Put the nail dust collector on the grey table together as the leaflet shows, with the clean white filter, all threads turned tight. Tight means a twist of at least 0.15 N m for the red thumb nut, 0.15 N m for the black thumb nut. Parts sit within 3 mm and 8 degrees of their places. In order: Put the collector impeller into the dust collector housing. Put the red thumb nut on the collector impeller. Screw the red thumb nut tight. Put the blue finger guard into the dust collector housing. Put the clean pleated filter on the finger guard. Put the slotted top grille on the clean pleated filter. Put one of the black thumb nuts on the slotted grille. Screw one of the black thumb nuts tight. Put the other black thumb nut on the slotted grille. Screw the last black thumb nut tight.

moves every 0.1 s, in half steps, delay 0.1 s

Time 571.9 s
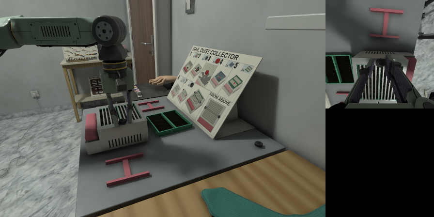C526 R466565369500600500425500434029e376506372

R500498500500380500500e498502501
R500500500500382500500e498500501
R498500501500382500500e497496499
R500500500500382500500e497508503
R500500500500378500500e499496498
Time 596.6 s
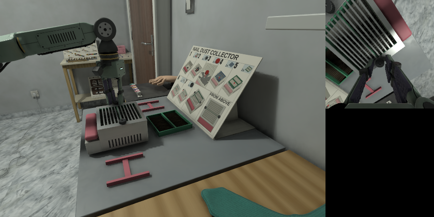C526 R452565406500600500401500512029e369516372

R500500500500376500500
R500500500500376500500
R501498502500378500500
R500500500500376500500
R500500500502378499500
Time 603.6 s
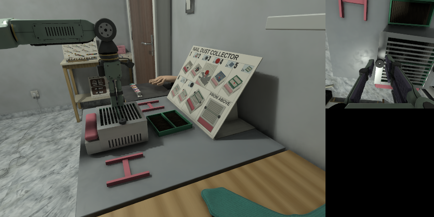C526 R452565406500600500564500423029e370506369

R499500498500378500500
R500500500500380500500e500502500
R500498500500382500500e501504502
R500500500500380500500e500500500
R500500500500380500500e498502501
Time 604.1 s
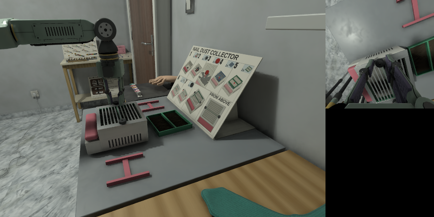C526 R452565406500600500598500522029e370506369

R499500498500390500480
R500500500500428500500
R500500500500474500500
hold
hold
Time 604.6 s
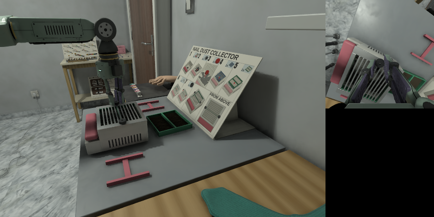C526 R452565406500600500565500576021e370504368

hold
R500500500500508500500
R500500500500550500500e498522507
R500502500500596500500
R500502500500616500500
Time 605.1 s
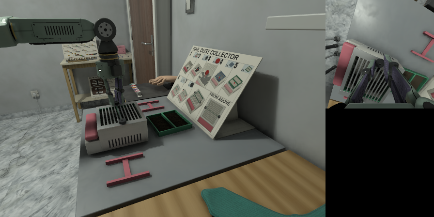C526 R452565406500600500581500559020e369508369

R500502500500622500500
R500502500500624500500
R500502500500626500500
R500502500500624500500
R500502500500622500500
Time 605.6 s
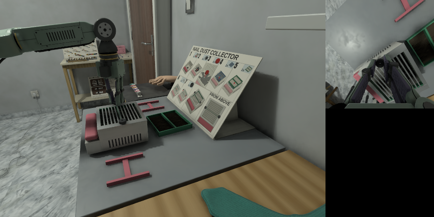C526 R452565406500600500582500443020e369516372

R500502500500622500500
R500502500501624502500e500498500
R500502500501620502500
R500502500500622500500
R500502500500624500500e500500500
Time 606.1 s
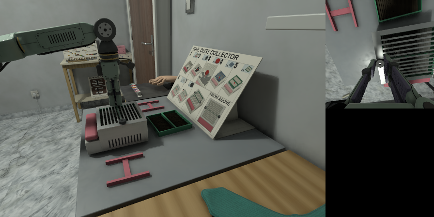C526 R452565406500600500497500400020e369520373

R500502500500626500500e499492498
R500502500500624500500
R500502500501622502500e501508502
R500502500501620502500e501488497
R498502501500624500500
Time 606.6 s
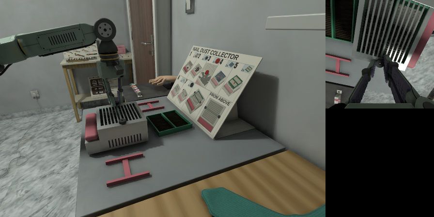C526 R452565406500600500408500460020e369519373

R498502501500624500500e501508502
R500502500501614502500e499490498
R500502500501576502500
hold
R501502502500506500500
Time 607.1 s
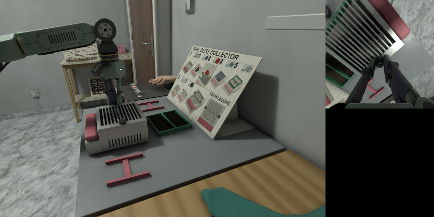C526 R452565406500600500411500545020e369518373

hold
R501502502500508500500
R500502500500540500500
R500502500500568500500
R501502502500556500500
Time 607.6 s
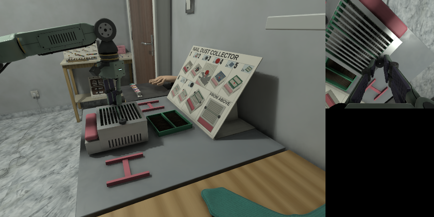C526 R452565406500600500425500566021e369520373

hold
hold
hold
R502500499502502499510
hold
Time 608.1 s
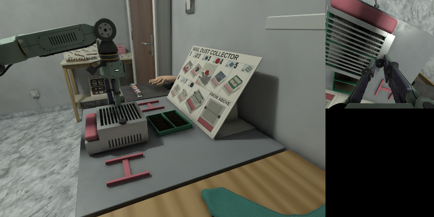C526 R452565406500600500432500573021e369520373

hold
R501500502
hold
hold
hold
R497474499
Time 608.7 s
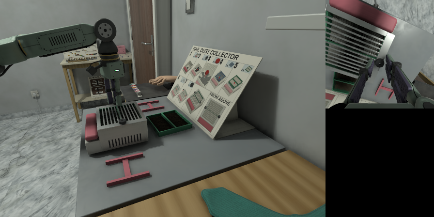C526 R452565406500600500432500574031e369520373

R495446497500500500540
R481422491500500500540e493456483
R464414486500500500540
R455416484500500500540
R455426484498500501540
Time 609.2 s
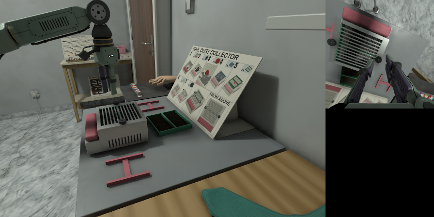C526 R447549404500600501432499574031e366511368

R466446485498500501540
R478466490498500501540
R491486497500500500540
R496496501500500500540
R500500500498500501532
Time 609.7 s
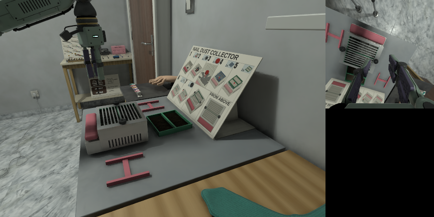C526 R440538402500600501432500574061e363508365

hold
hold
hold
hold
hold
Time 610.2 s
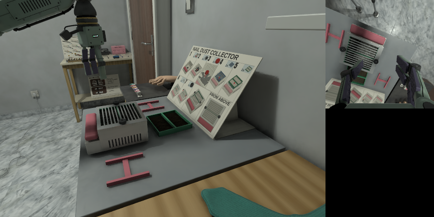C526 R440538402500600500432500574084e364508365

hold
hold
hold
hold
hold
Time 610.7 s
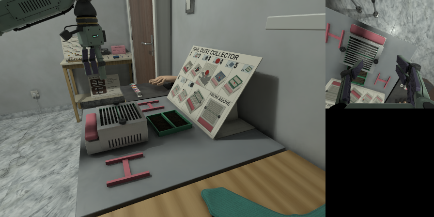C526 R440538402500600500432500574084e364508365

hold
hold
hold
hold
hold
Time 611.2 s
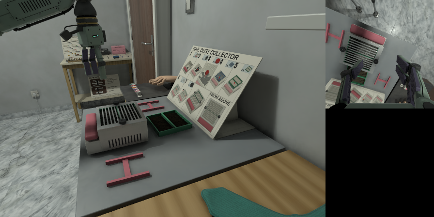C526 R440538402500600500432500574084e364508365

done
